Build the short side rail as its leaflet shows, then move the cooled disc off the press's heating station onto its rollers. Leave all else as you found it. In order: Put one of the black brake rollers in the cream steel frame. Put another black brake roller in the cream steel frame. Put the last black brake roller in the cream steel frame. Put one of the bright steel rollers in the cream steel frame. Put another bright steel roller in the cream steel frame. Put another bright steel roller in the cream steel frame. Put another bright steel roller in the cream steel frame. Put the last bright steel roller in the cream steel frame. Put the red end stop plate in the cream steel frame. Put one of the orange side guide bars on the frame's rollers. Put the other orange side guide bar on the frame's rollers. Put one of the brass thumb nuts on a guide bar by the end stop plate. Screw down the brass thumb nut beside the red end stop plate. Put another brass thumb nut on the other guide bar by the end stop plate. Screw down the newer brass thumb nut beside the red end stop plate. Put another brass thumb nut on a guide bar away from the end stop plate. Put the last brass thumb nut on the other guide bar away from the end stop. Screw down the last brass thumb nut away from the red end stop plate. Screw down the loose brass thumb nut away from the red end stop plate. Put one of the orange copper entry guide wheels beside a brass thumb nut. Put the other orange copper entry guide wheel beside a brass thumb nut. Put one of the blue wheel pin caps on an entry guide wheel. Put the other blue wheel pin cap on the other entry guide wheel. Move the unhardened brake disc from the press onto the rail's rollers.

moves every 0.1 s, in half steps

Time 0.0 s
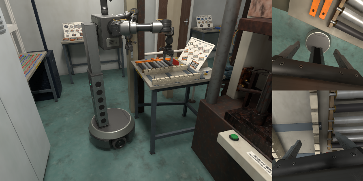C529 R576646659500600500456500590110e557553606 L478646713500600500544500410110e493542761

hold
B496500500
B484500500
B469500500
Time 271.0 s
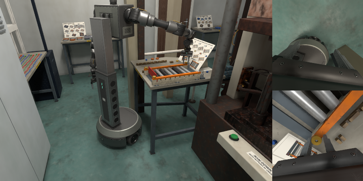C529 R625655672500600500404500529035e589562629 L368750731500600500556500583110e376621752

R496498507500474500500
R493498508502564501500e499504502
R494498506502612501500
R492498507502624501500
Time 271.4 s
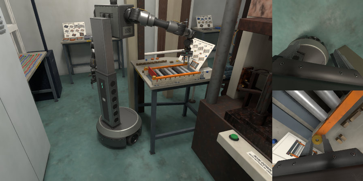C529 R626655672501600500412501548029e589562629 L368750731500600500556500583110e375621751

R489498508501626503500
R488498509501616503500
R485498510502576501500 L497502501
R485498510502532501500
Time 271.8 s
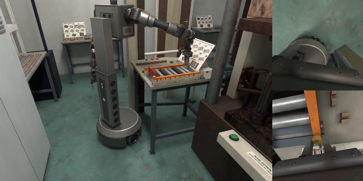C529 R627655671501600500469501595029e588566629 L368750730500600500556500583110e376621751

R486498513
hold
hold
R496496503500500500500
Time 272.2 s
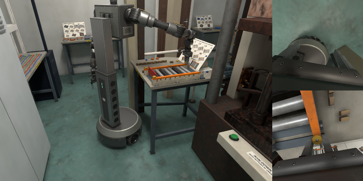C529 R627655671501600500472501596029e588566629 L368750730500600500556500583110e375621751

hold
hold
hold
R499498502500500500500
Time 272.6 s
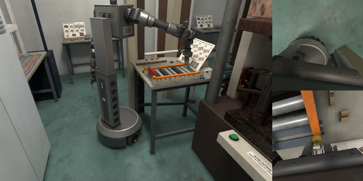C529 R627655671502600500471501596029e588566629 L368750730500600500556500583110e375621751

hold
hold
hold
R500500500
hold
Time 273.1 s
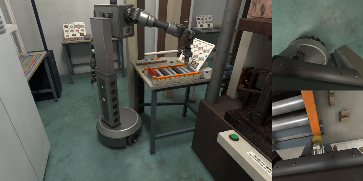C529 R627655671501600500471501596029e588566629 L368750731500600500556500583110e375621751

hold
hold
R500500500500500500510
R500500500500500500507
hold
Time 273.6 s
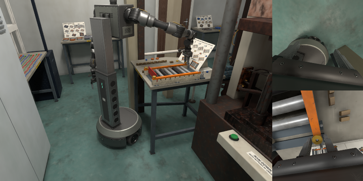C529 R627655671501600500471501596038e588566629 L368750731500600500556500583110e375621751

hold
R500496500
R493464505501502503500e508474493
R488430509501498503500e515444485
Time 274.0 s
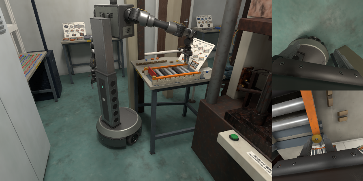C529 R626650672501600500471500596036e589564628 L368750731500600500556500583110e375621751

R491422509502466501500e519426486
R495436504500430500500e517422491
R498446499499408502500e512430495
R501452498499408502500e508446498
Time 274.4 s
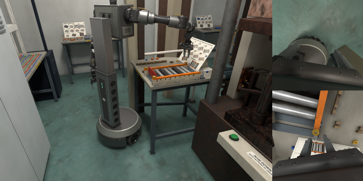C529 R625637672500600500429500570036e592549626 L368750731500600500556500583110e375621752

R501470498500438500500e505466498
R500488500500474500500
hold
hold
R500500500
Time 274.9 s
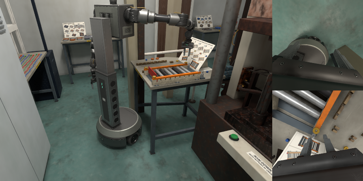C529 R625635672500600501417500555036e593545626 L368750731500600500556500583110e376621751

hold
R500498500
hold
hold
hold
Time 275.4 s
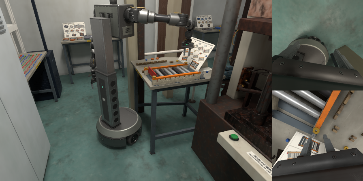C529 R625634672500600500417500556036e593545626 L368750731500600500556500583110e376621751

B500500504
B501500516
B503500533
R499500506 L498500499 B504500549
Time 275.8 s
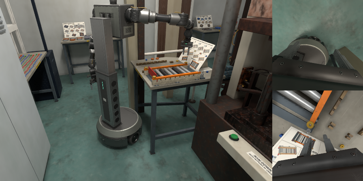C529 R625634685500600501413500550036e595545633 L364750726500600500550500587110e372621748

B505500560
R498500506 B506500563
R499498502 B505500560
B504500553
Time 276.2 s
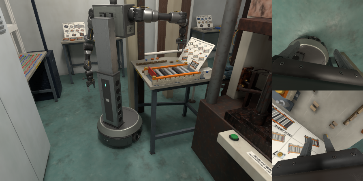C529 R619634722500600500406500533036e600545665 L356750713500600500533500594110e360621736

L500500497 B503500540
B502500522
R502500496 L501500501
R503500494
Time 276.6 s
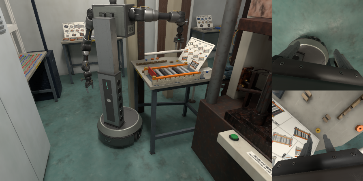C529 R616634732500600500404500527036e600545678 L354750708500600500527500596110e355621730

hold
hold
hold
R499500501
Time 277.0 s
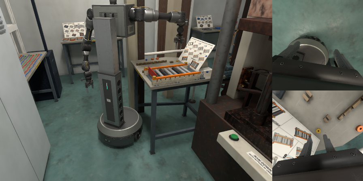C529 R617634732500600500404500528036e600545677 L354750708500600500528500596110e355621730

hold
hold
R501502504500472500508e500486511
R503502509500446500500
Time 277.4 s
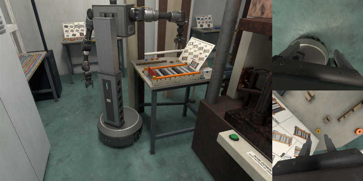C529 R617635732500600500401500515044e600544678 L354750708500600500528500596110e355621730

R504502513500434500500
R502504511500432500500
R504504510500430500500
R505504509500432500500
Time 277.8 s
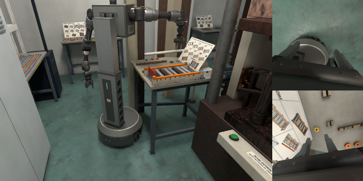C529 R617635734499600500406499467044e599542681 L354750708500600500528500596110e355621730

R504504510501432499500e497488514
R502506511501432499500
R501508510500432500500
R501512507500434500500
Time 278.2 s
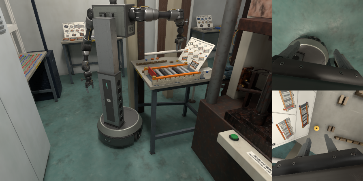C529 R618637736499600500432500427044e599541685 L354750708500600500528500596110e355621730

R504518507500436500500
R504528507500444500500
R501552507500466500500
R501576504
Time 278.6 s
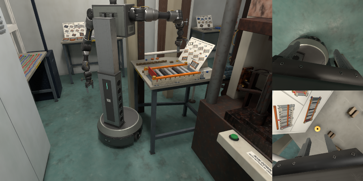C529 R618645738499600500459499409044e597543689 L354750708500600500528500596110e355621730

R501588501
R501582501
R500554500
hold
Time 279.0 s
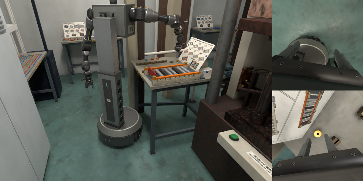C529 R619659738499600500459499409044e593554694 L354750708500600500528500596110e355621730

hold
hold
hold
R499500499500480497500
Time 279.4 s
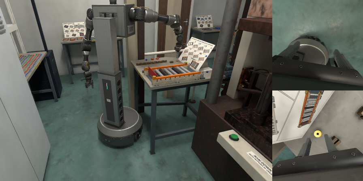C529 R619659738500600500460500408044e593554694 L354750708500600500528500596110e355621730

R497500497500464497500
R497498497500472500500
hold
hold
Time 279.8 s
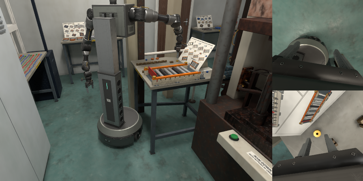C529 R618659738500600500475500403044e594553693 L354750708500600500528500596110e355621730

hold
R501520501
R503540503
R501552501
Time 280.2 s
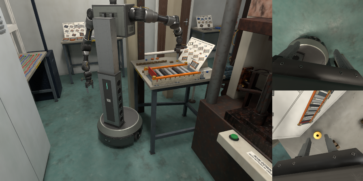C529 R619664738500600500475500403044e592556695 L354750708500600500528500596110e355621730

R501550501
R500540500
R500524500
hold
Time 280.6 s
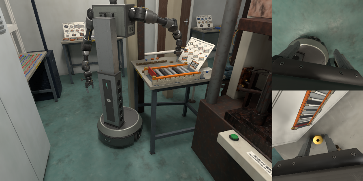C529 R619671738500600500475500403044e588563699 L354750708500600500528500596110e355621730

R500502500
R500500500
R500500500500500500477
hold
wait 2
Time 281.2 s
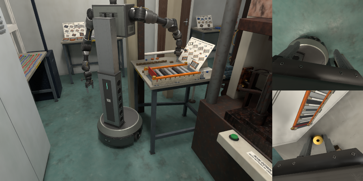C529 R619672738500600500475500403030e588564699 L354750708500600500528500596110e355621730

hold
hold
hold
hold
R500462500
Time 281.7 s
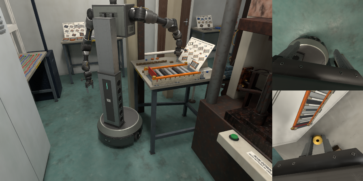C529 R618671738500600500475500403029e588564699 L354750708500600500528500596110e355621730

R500424500
R500400500
R499404493500500500500
R504412472500502500500e531432446
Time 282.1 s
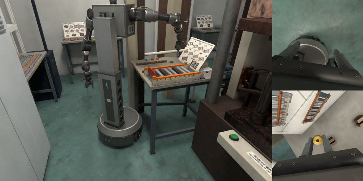C529 R619652737501600500475501403029e595551692 L354750708500600500528500596110e355621730

R509428445500504500500e532438429
R514456413499508501500
R517482393499510501500
R521498385501510501500
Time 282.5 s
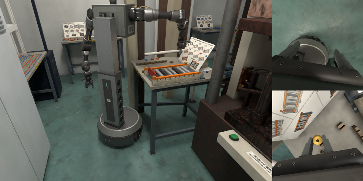C529 R622644719501600500470500405029e601542674 L354750708500600500528500596110e355621730

R519500383501508501500
R518500385500508500500
R518500387500510500500
R518500387499510501500
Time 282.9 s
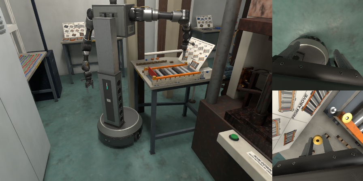C529 R626644695500600501463501407029e603540652 L354750708500600500528500596110e355621730

R519500386499510501500
R519500386500508500500
R521500385500510500500
R519498386500510500500
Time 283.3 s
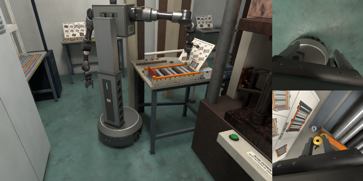C529 R631645671500600500457500410029e600540634 L354750708500600500528500596110e355621730

R519498386499510499500
R519500386499508499500
R518500385500508500500
R518500387500510500500
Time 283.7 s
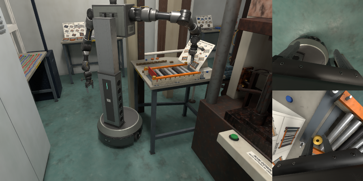C529 R635644647500600500452500413029e595539619 L354750708500600500528500596110e355621730

R519500386500510500500
R519498386500510500500e477502458
R519500386499510499500e479504463
R517514401499508499500e491504484
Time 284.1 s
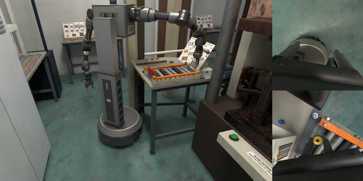C529 R639645624500600500445501416029e591539610 L354750708500600500528500596110e355621730

R512526417500506500500e503500503
R509520454
hold
R500500500499500499500
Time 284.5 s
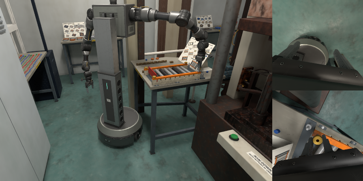C529 R641648616500600500444501417029e591539611 L354750708500600500528500596110e355621730

R497498500
hold
hold
R501502501
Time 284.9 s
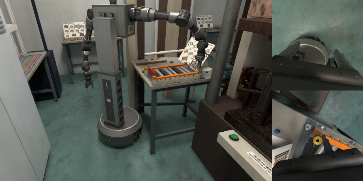C529 R641648615501600500444500417029e591539610 L354750708500600500528500596110e355621730

R503504500500502503500
R500506500
R500508500500500500500
R499508501
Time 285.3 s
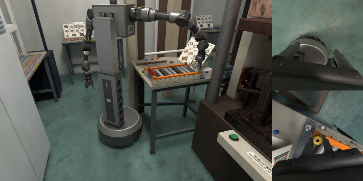C529 R641650615500600500443500418029e592539612 L354750708500600500528500596110e355621730

R499508499
R499510499
R500512500
R499510501
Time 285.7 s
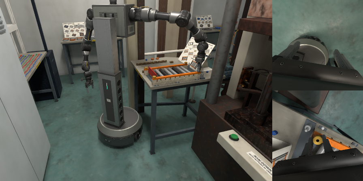C529 R641652615500600500443500418029e593540613 L354750708500600500528500596110e355621730

R499506501
hold
hold
R499500501500544500500
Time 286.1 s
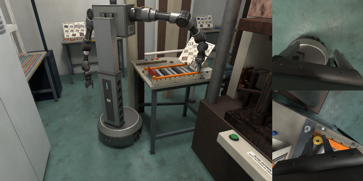C529 R641653615500600500441500419029e593540614 L354750708500600500528500596110e355621730

R499500501500588500500
R499500501500610500500
R499500501500612500500
R499500501500610500500
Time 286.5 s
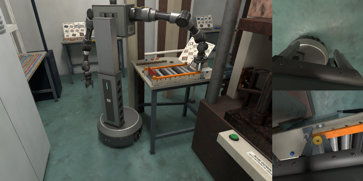C529 R641653615500600500401500483029e593540614 L354750708500600500528500596110e355621730

R499500501500610500500
R499500501500612500500
R499500501500610500500
R499500501500610500500
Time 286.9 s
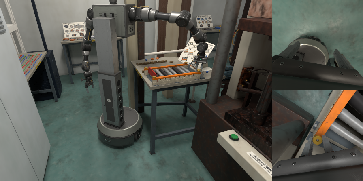C529 R641653615500600500419500558029e593540614 L354750708500600500528500596110e355621730

R500498500500610500500
R500498500500612500500
R500500500500596500510
R499502501500516500506
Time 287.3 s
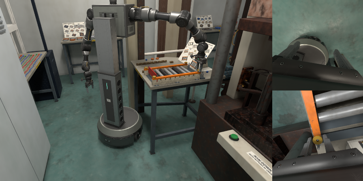C529 R641653615500600500474500597039e593540614 L354750708500600500528500596110e355621730

R499504501500432500500
R500504500500386500500
R500502500500376500500
R500500500500376500500
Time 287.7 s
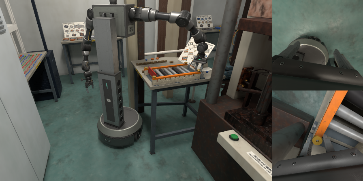C529 R641654615500600500414500551035e593540615 L354750708500600500528500596110e355621730

R500500500500376500500
R500500500500376500500
R500500500500392500487
R500500500500474500500
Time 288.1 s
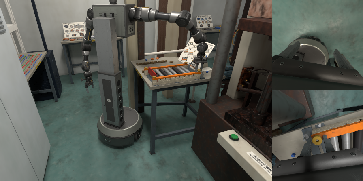C529 R641654615500600500403500476030e593540615 L354750708500600500528500596110e355621730

R500500500500564500500
R499500501500614500500
R499500501500624500500
R497500500500624500500
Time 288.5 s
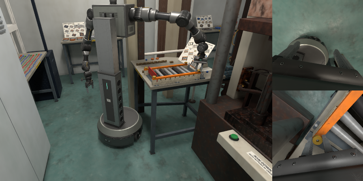C529 R641654615500600500414500550029e593540615 L354750708500600500528500596110e355621730

R497500500500624500490
R497500500500624500500
R497500500499606501510
R497500500499526501506
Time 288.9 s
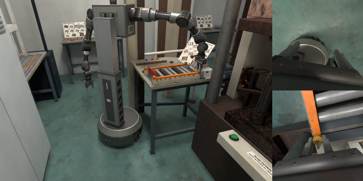C529 R641654615500600500473500596029e593540615 L354750708500600500528500596110e355621730

R497498500500436500500
R499498501500388500500
R500500500500376500500
R500500500500376500500
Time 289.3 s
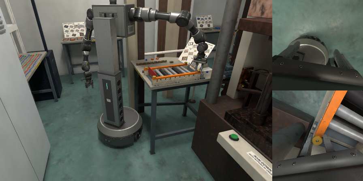C529 R641654615500600500414500551035e594540615 L354750708500600500528500596110e355621730

R500500500500374500500
R500500500500376500500
R500500500500392500488
R499500501500474500500
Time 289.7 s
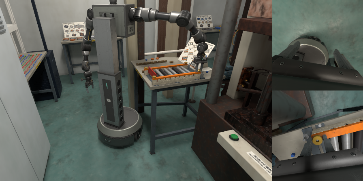C529 R641654615500600500403500475029e594540616 L354750708500600500528500596110e355621730

R499500501500566500500
R499500501500614500500
R499500501500626500500
R499500501500624500491
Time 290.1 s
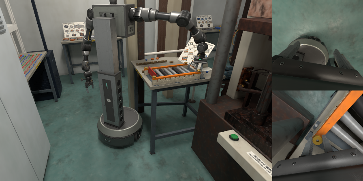C529 R641654615500600500414500551029e594540616 L354750708500600500528500596110e355621730

R497500500500624500500
R497500500500624500500
R497500500500614500500
R497498500500574500500
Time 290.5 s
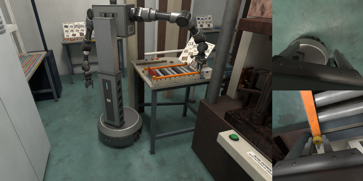C529 R641654615500600500479500598029e594540615 L354750708500600500528500596110e355621730

hold
R499498501500506500500
hold
hold
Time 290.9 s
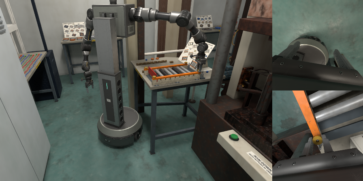C529 R641654615500600500485500599029e594540615 L354750708500600500528500596110e355621730

R499498501500450500510
R497498500500400500506
R497498500500378500500
R499500499500376500500
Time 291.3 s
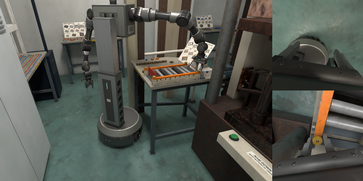C529 R641653615500600500427500568035e594540615 L354750708500600500528500596110e355621730

R500500500500376500500
R500500500500378500500
R500500500500374500500
R500500500500390500488
